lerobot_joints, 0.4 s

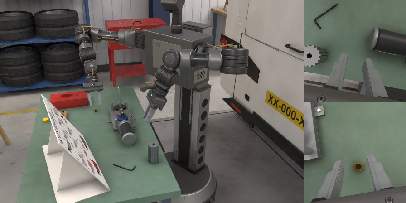R joints 99 55 -114 125 -42 -8 -86, 484 -222 891, 26 46 -85, 87 -50 -1, 39. L joints 116 49 -106 125 -66 -3 -44, 523 254 1006, 37 -21 -90, -50 -87 0, 27. Torso joints 689. Base. Camera 1262 1070 1633, -62 -65 -45, -72 69 -1
{"right_j1.pos": 99.4, "right_j2.pos": 55.4, "right_j3.pos": -113.7, "right_j4.pos": 125.3, "right_j5.pos": -41.8, "right_j6.pos": -8.2, "right_j7.pos": -85.5, "right_grip.pos": 36, "left_j1.pos": 115.7, "left_j2.pos": 49.4, "left_j3.pos": -106.0, "left_j4.pos": 125.3, "left_j5.pos": -65.7, "left_j6.pos": -2.8, "left_j7.pos": -43.6, "left_grip.pos": 24, "t1.pos": 688.7, "forward.pos": 0.0, "left.pos": 0.0, "turn_left.pos": 0.0}

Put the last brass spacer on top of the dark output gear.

{"right_j1.pos": 96.2, "right_j2.pos": 55.0, "right_j3.pos": -115.6, "right_j4.pos": 123.8, "right_j5.pos": -38.3, "right_j6.pos": -10.4, "right_j7.pos": -88.7, "right_grip.pos": 36, "left_j1.pos": 116.0, "left_j2.pos": 49.4, "left_j3.pos": -105.9, "left_j4.pos": 125.3, "left_j5.pos": -65.9, "left_j6.pos": -2.5, "left_j7.pos": -43.5, "left_grip.pos": 24, "t1.pos": 686.3, "forward.pos": 0.0, "left.pos": 0.0, "turn_left.pos": 0.0}
